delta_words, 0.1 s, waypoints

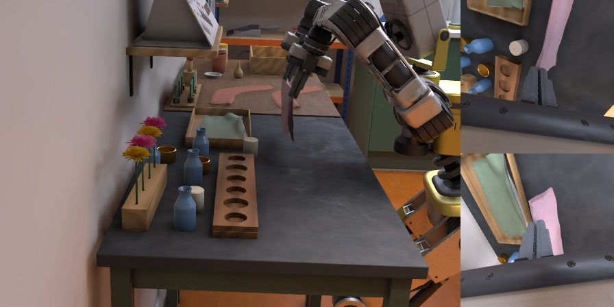R 187 372 1770, -35 94 1, 94 35 -1, 2. L 184 373 1558, -35 94 0, 94 35 -1, 2. Base. Camera 1352, 1 33 94, 100 -3 0

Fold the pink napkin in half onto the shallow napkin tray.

R left 9 up 1 away 29 tipleft 4 close 2 L left 9 up 1 away 28 tipleft 4 close 1
